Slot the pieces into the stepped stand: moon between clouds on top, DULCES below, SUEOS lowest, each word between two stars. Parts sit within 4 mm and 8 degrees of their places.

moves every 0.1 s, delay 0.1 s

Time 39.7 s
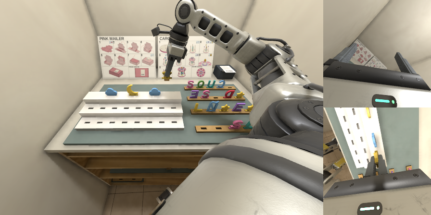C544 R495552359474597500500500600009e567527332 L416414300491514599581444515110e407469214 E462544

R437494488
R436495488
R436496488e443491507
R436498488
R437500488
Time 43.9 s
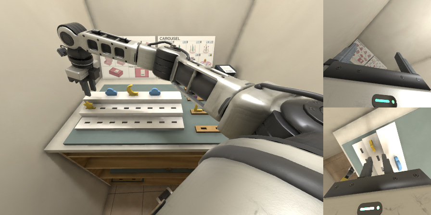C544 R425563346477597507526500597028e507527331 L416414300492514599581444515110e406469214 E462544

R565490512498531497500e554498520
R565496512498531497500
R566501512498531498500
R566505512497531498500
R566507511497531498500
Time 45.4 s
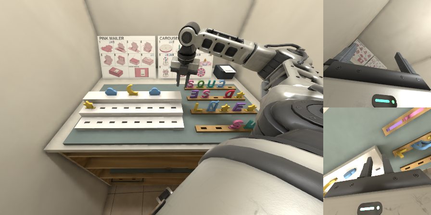C544 R529570363504600509592500461028e587528320 L416413300492514599581444515110e407469215 E462544

R563509510498530501500
R563509510498530501500
R563510510498531502500
R562510510498531502500
R562509510499530502500
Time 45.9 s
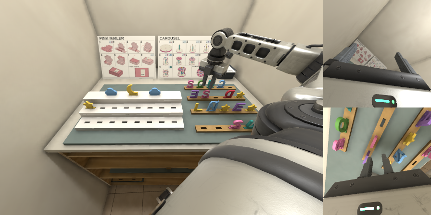C544 R563575369504600502556500417028e599523307 L416413300492514599581444515110e407469215 E462544

R562509511499530502500
R561509510499529502500
R558509510499528501500
R548509508500523501500
R532511506500516501500
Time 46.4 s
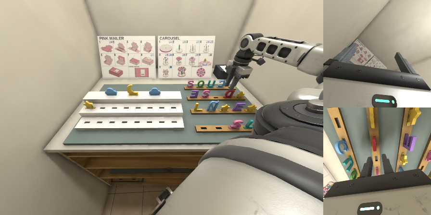C544 R593580374500600500508500400028e602521302 L416413300491514599581444515110e407469215 E462544

R518509503500509500500
R506504502
hold
hold
hold
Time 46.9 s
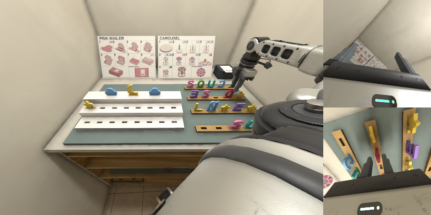C544 R598582375500600500500500400028e602522303 L416413300491514599581444515110e407469215 E462544

R500513500
R500526500
R500526500
R500517500501500500472
R500508500
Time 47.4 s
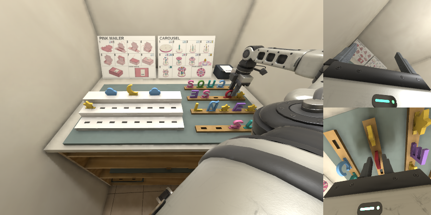C544 R598591375500600500500500400020e601522304 L416413300491514599581444515110e407469215 E462544

hold
hold
R500498500
R500485500e503503498
R500467500
R498450500
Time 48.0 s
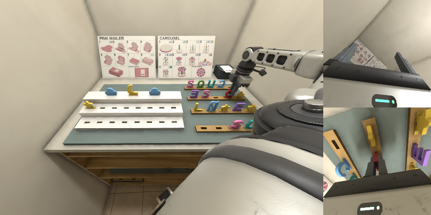C544 R598588375500600500500500400008e602523302 L416413300491514599581444515110e406469214 E462544

R494442498499497500500
R477447496499488500500
R458458493499478500500
R444471490500471500500
R438482488500468500500
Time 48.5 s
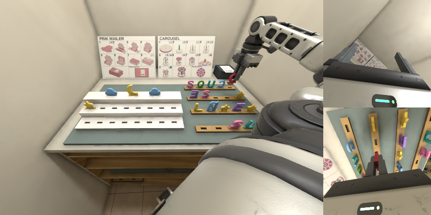C544 R586562372500600500522500402008e601523304 L416414300491514599581444515110e406469214 E462544

R435490488499467500500
R434494488499467501500
R434496488499467501500
R435497488500467500500
R435497488500466500500
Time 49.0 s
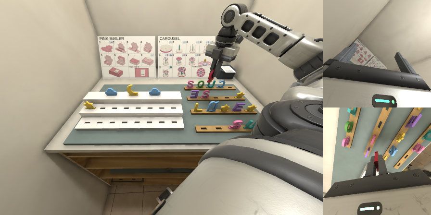C544 R551557366500600500574500433008e593525314 L416414300491514599581444515110e406469214 E462544

R435497489500466501500
R435497489499467501500e465504529
R435497488500467500500e460501529
R435496488500467500500e457500526
R435496488500467501500e455493523 Le501501499
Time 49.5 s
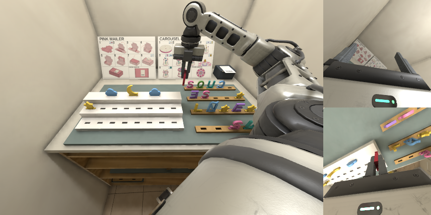C544 R516556360501600500599499489008e573527330 L415414300491514599581444515110e406469214 E462544

R435496488500467501500e454482518
R436497488500467500500e451481515
R436497488500467500500e449481511
R435497489500467501500e446485507
R435497489500467501500
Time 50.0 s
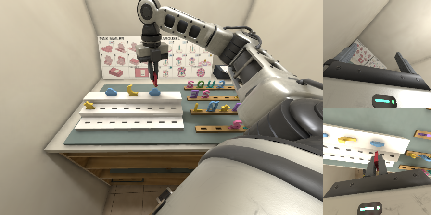C544 R482554354501600500587499549008e546518337 L416414300491514599581444515110e407469214 E462544

R435500488500467500500
R435502488500467501500
R436505488500467501500
R436510488500467501500
R437516489501468501500
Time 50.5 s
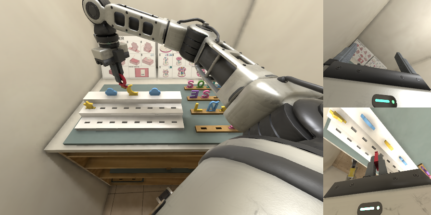C544 R447554348500600499543500590008e512517332 L416413300491514599581444515110e407469214 E462544

R443526490501471501500
R451535492500475500500
R468538495500483500500
R485534498501492501500
R496522501e500508500
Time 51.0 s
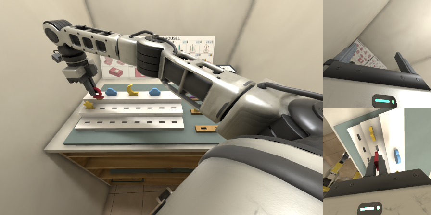C544 R423570343501600500501500600008e490523320 L415413300491514599581444515110e407469214 E462544

R500511501
R500504501
hold
R500501500
hold
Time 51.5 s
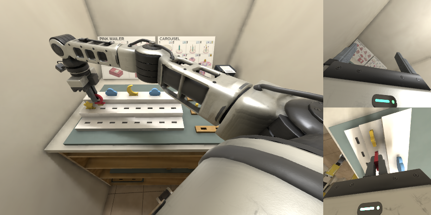C544 R422575343500600500501500600008e490524320 L416414300491514599581444515110e406469214 E462544

hold
hold
hold
R501509500
R501517500
R500519500
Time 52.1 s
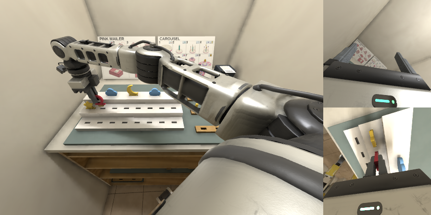C544 R422578343500600500501500600008e491526321 L416414300491514599581444515110e406469214 E462544

R500514500
R500509500500499500500
R500505500
hold
hold
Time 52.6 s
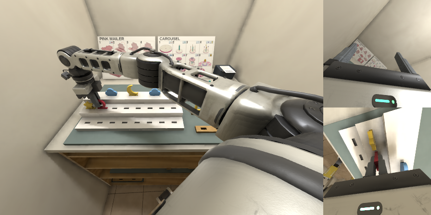C544 R422583343500600500500500600008e491529321 L416414300491514599581444515110e406469214 E462544

R500500500
hold
R500500500500500500519
hold
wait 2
R500497500
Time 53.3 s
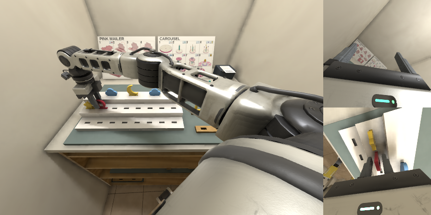C544 R422583343500600500500500600027e491529321 L416414300491514599581444515110e406469214 E462544

R501484500
R504469502
R516457506
R530453512
R545462518500500499500e542481525
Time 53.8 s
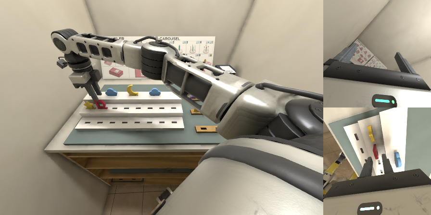C544 R429566346500600501500499600027e498521326 L415414300491514599581444515110e406469214 E462544

R554475521e550487526
R560486523499500498500e556495523
R561493524
R562500524
R562505524500500498500
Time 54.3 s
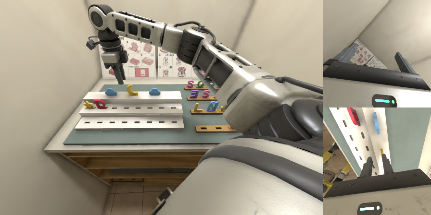C544 R460558358501600500500500600027e526519337 L416413300491514599581444515110e407469214 E462544

R561507524
R560509523e550504501
R561511523499500499500
R561512523
R560513524500500498500
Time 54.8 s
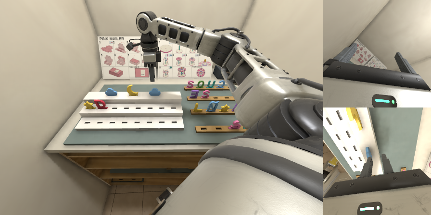C544 R493564370503600500500500600027e553522337 L416414300491514599581444515110e406469214 E462544

R559513524
R560514523
R560514523500501499500
R560513524500501498500e526501487
R560513524e523500489
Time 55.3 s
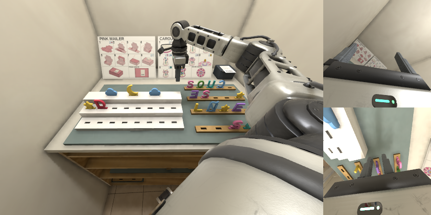C544 R525571383506600500500500600027e571525331 L416414300491514599581444515110e406469214 E462544

R560513523e519502490
R560514523500500499500e515503492
R560514523e509502495
R559513523501499498500
R557513523
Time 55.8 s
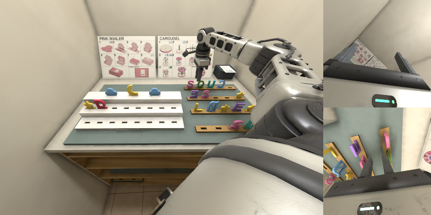C544 R557578395507600500500500600027e578526327 L416414300491514599581444515110e406469214 E462544

R553512521
R541509516500500499500
R526506511
R512503506
hold
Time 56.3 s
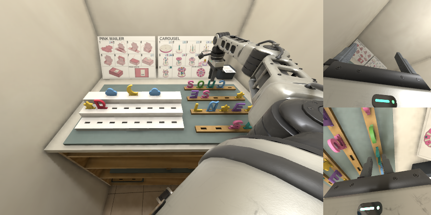C544 R576582402508600499500501600027e573528330 L416414300491514599581444515110e406469214 E462544

hold
hold
R499513501
R499525501
R499525500
